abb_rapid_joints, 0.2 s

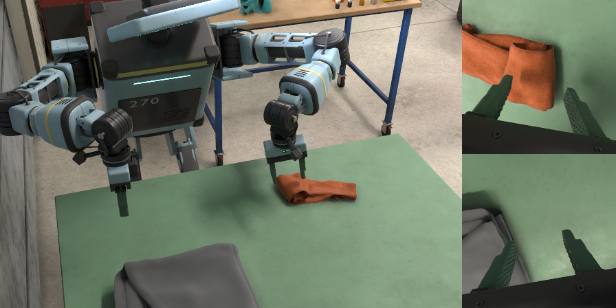R joints 133 33 -89 83 95 -95 -36, 598 -194 164, 9 -1 -100, -99 6 -9, 61. L joints 142 48 -115 108 94 -83 45, 507 281 66, 4 15 -99, -20 -97 -15, 69. Torso joints 350. Base. Camera 1702 -267 1091, -77 24 -59, 30 95 0
T_ROB_R: MoveAbsJ [132.8,33.0,-89.1,82.8,94.5,-95.4,-36.2], vmax, fine, tool0;
T_ROB_R: g_MoveTo 60.9;
T_ROB_L: MoveAbsJ [142.0,47.9,-115.4,107.8,94.0,-82.8,44.8], vmax, fine, tool0;
T_ROB_L: g_MoveTo 69.0;
Set_torso [350.0];
Set_base [0.0,0.0,0.0];

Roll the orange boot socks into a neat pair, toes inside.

T_ROB_L: MoveAbsJ [141.3,48.0,-115.5,107.8,93.5,-82.2,44.9], vmax, fine, tool0;
